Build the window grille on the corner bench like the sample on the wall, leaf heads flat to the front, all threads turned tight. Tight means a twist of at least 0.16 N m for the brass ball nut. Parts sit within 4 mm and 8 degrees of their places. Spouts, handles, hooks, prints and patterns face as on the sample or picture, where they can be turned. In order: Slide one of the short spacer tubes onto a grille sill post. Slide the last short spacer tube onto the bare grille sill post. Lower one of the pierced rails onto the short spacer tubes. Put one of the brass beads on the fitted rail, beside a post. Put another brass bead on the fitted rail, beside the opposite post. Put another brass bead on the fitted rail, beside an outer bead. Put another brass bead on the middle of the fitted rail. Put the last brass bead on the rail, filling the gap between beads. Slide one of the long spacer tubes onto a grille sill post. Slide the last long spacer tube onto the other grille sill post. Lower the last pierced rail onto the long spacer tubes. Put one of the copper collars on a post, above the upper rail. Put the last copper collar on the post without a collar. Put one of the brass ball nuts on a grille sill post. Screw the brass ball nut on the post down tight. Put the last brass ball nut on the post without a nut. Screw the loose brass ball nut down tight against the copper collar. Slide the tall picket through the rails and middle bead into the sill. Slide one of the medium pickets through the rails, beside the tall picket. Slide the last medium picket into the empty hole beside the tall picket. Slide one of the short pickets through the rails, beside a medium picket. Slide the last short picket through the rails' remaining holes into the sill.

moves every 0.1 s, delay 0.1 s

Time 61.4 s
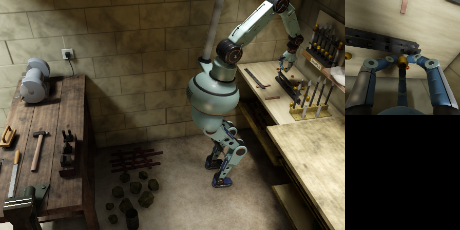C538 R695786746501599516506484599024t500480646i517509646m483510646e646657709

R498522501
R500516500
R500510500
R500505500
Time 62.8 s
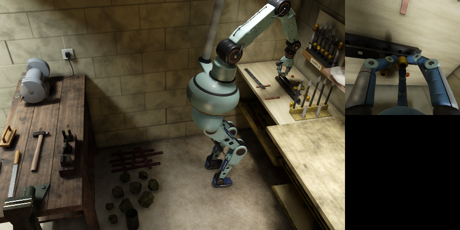C538 R694794746500599516506484599024t500480646i517509646m483510646e650662711

hold
Rt500504499i495498498m505497498
Rt500499500i499500500m500499500
Rt500498500i502501500m498501500
Rt500496500i503502500m497502500
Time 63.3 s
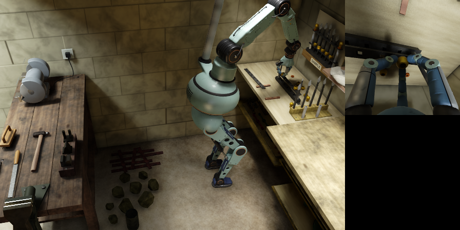C538 R694794747500599516506484599027t500479646i518510647m481510646e650662711

Rt500496500i503502500m497502500
hold
Rt500497500m499501500
hold
R500497500
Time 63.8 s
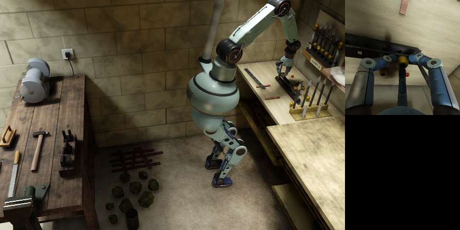C538 R694794747500599516506484599033t500475646i521512647m479512646e650662711

R500492500t500498501
R502485499t500499501i502501500m499500500
R504479496500501500500m499501500
R511479492499503499500
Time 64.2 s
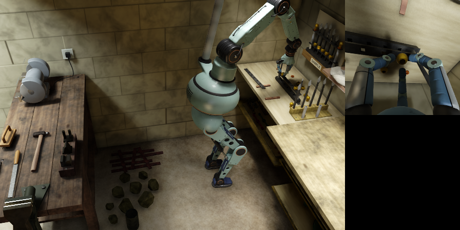C538 R695788746500599516507484598036t500473647i522513647m478512646e648658710

R521484488498505498500m499501500
R531494488498508498500
R538506491497509499500
R539517496496510499500
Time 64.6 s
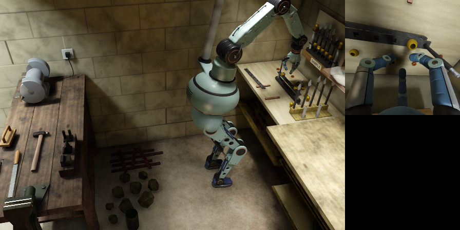C538 R707785741503599513517487598037t500473647i523513647m477513646e650661708

R538525500495510499500
R531527503496509499500
R523525503497507499500
R514520502498504499500
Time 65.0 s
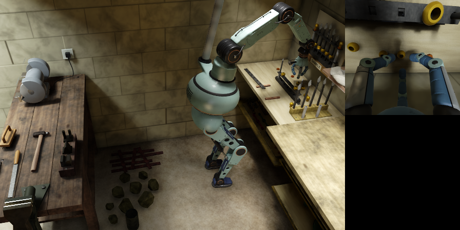C538 R721796742505600506529493595037t500473647i523513647m477513646e659675711

R507513502499502499500
R503507501
hold
R500501500
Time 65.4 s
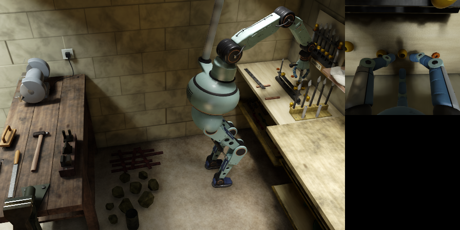C538 R723800742506600505531493595037t500473647i523513647m477513646e661679712

hold
hold
R500506500
R501513501500501501500
R501519501
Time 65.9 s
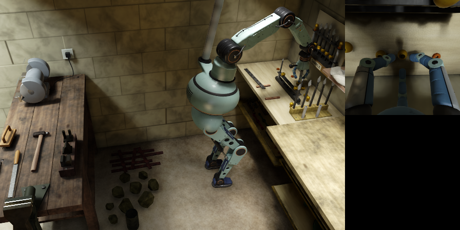C538 R723803742505600505532494595037t500473647i523513647m477513646e662681713

R501522501
R501519501
R501512501
R500505500
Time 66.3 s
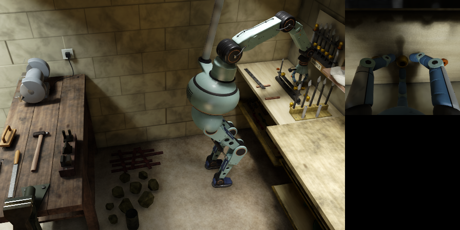C538 R724811743505600505532494595037t500473647i523513647m477513646e664687714

R500502500
hold
hold
Rt500506500i494497500m504497500
Rt500512500i489494500m510494500
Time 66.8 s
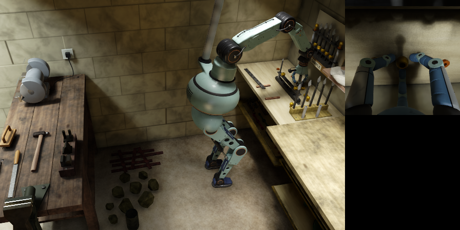C538 R724811743505600505532494595037t500474647i523513647m477513646e664687714

Rt500511500
Rt500501499i497499498m502499499
Rt500503497i494496495m505497496
Rt500507495i490494493m509495494
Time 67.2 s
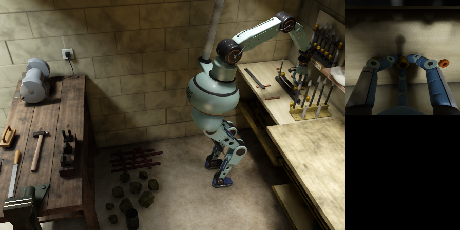C538 R724811743505600505532494595026t500480647i518511647m481511647e664687714

R500499500
R500494500
R499486500500499500500t500506497
R493475498500497499500
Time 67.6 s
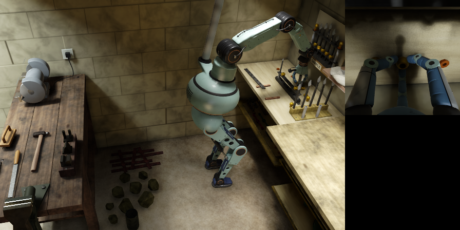C538 R724809743505600505532494595024t500480646i517510646m482510646e663685713

R487465497500495498500i491495496
R480458495500493499500
R475457494500491500500
R470461492500491501500
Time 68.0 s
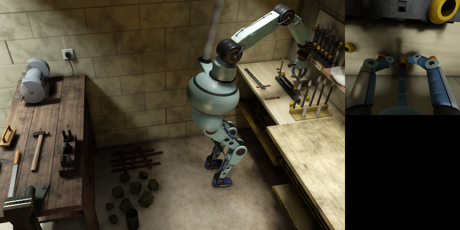C538 R717794741507600506523493597024t500480646i517510646m482510646e655668710

R466469491500491502500
R464482491499492502500
R466496492499492501500
R475509494500494501500
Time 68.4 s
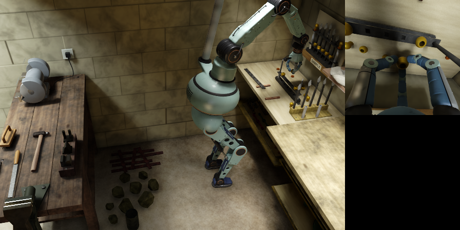C538 R703783737505600506511494599024t500480646i517510646m482510646e646656707

R484518496500497501500
R492522498500499501500
R497521500
R500516500
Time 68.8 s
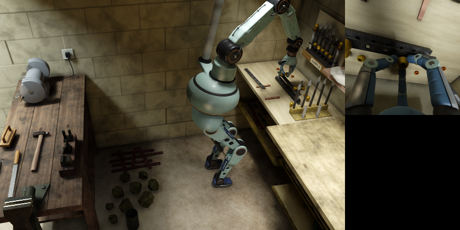C538 R696791736504600506507493600024t500480646i517510646m482510646e649659708

R500510500
R501504500
hold
hold
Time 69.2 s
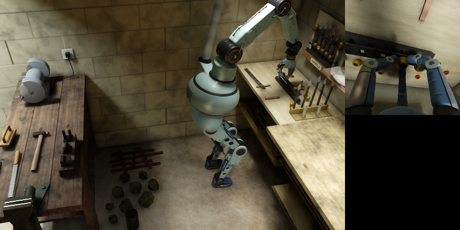C538 R697795736504600506507493600024t500480646i517510646m482510646e650661709

hold
Rt500503499i495497498m505498498
Rt500501500i499500500m501500500
Rt500498500i502501500m498501500
Rt500496500i503502500m496502500
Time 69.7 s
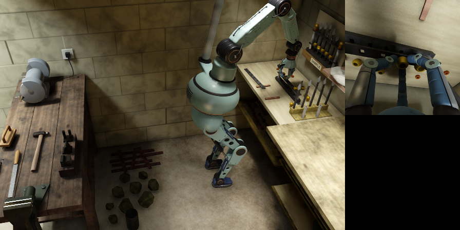C538 R697795736504600506507493600027t500479646i518510647m481511646e650661709

hold
Ri503502500m498501500
Rt500498500i503502500m499501500
hold
R500498500t500498500m499501500
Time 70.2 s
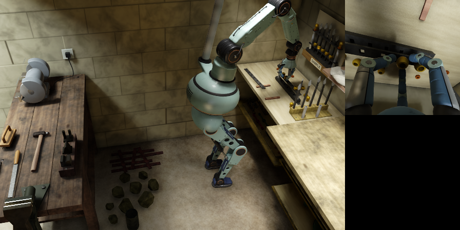C538 R697794736504600506507493600035t500475646i523513646m478512646e650661709

R500492500
R501485499
R505479498
R513479496499500499500
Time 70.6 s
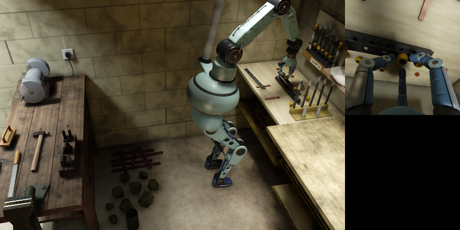C538 R697789735504600506506493600037t500474646i523513646m477513646e647657707

R525483492499500498500
R534495489499500498500
R540507487499500497500
R540517488
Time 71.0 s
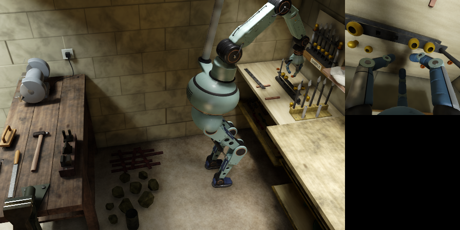C538 R711786731507600505506495600037t500474646i523513646m477513646e651660705

R537525490
R530527492499500500500
R522524494499500501500
R515519496
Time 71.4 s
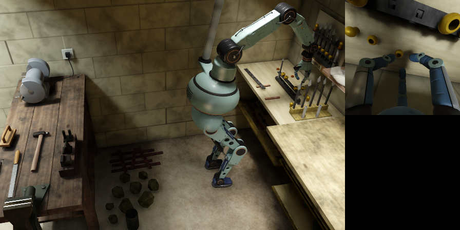C538 R725797727506600504506496600037t500474646i523513646m477513646e661674705

R507514499
R503508500
hold
hold
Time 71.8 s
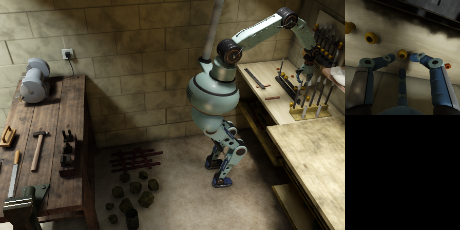C538 R727800727506600504506496600037t500474646i523513646m477513646e663678705

hold
R500506501
R500512501
R501519501
R501522500
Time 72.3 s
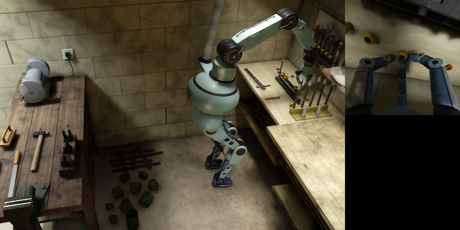C538 R727804727506600504506496600037t500474646i523513646m477513646e664681705

R501519500
R501511500
R500505500
hold
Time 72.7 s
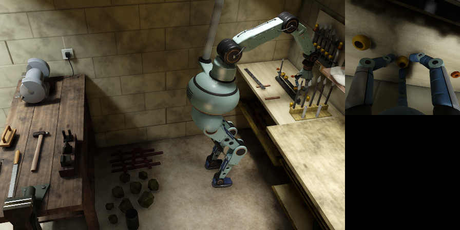C538 R727811727506600504506496600037t500474646i523513646m477513646e666685706

hold
Rt500504500i495497500m504498500
Rt500510500i490494500m509495500
Rt500510500i490494500
Rt500501500i498499499m501499500
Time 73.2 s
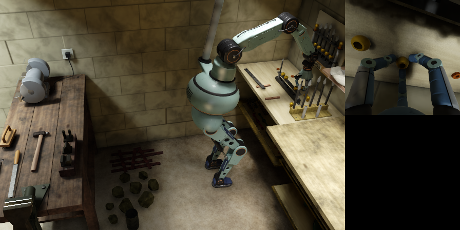C538 R727811727506600504506496600026t500479646i518510647m481511646e666685706

Rt500502498i495497496m505498497
R500501500499500501500t500505496i491495494m509495494
R500500500t500507497i490494495m510495495
R500494500
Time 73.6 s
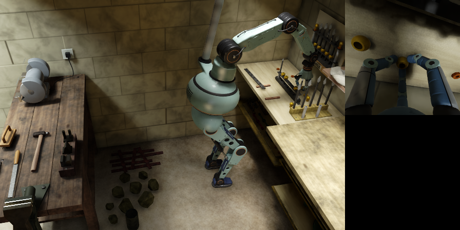C538 R727811727506600503506497600025t500479646i517510646m482510645e666686706

R499486500i491495496
R494474500501500498500m508496496
R486465499
R479458498
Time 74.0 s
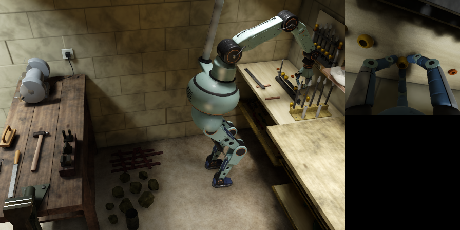C538 R725803727507600504506496600024t500480646i517509646m482510645e662676705

R474458497
R469462497
R465468497500499501500
R463481496
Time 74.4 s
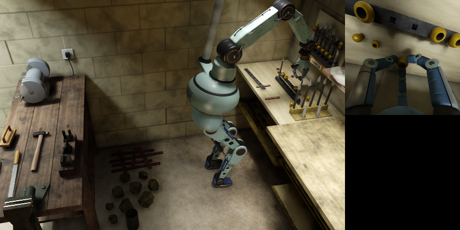C538 R713786726508600504506495600024t500480646i517509646m482510645e650658703

R465496496500500502500
R474509498
R483518499499500501500
R492522499
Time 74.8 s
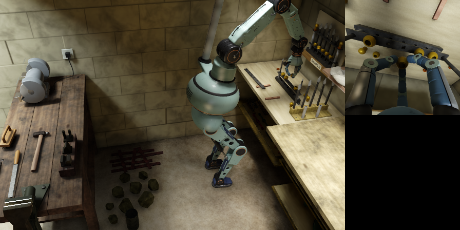C538 R700786725507600504506496600024t500480646i517509646m482510645e647655703

R497521499
R500516499
R500510500
R500505500
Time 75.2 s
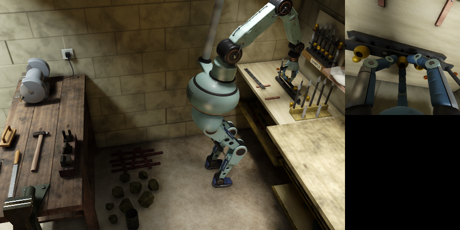C538 R699794724506600503506496600024t500480646i517509646m482510645e650659704

hold
hold
Ri492496496m507496497
Rt500503499i496498499m503498499
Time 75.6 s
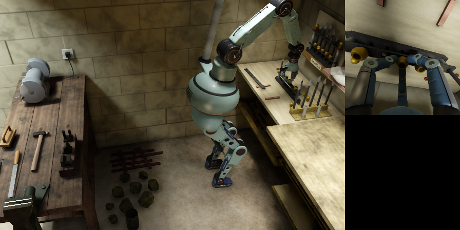C538 R699794724506600503506496600024t500480646i517509646m482510645e650659704

Rt500499500i501500500m499500500
Rt500497500i502501500m498501500
Rt500496500i503502500m497502500
hold
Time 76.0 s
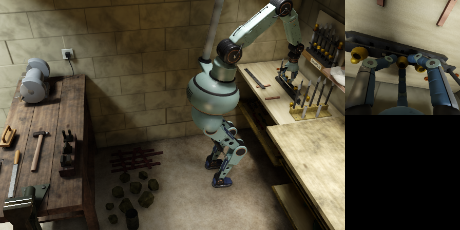C538 R699794724506600503506496600029t500477646i519511646m480511646e650659704

Rt500498500i503502500
Rt500498500m499501500
Ri502501500m499501500
R500496500m498501501
R500490500t500499501
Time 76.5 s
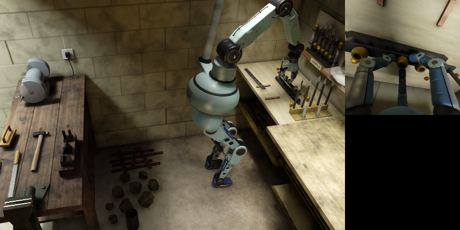C538 R699793724506600503506496600036t500474646i522513646m478513646e650659704

R502483499500502500500m499501501
R505477497500505500500i501501500
R510477494501509501500
R515479490501514501500
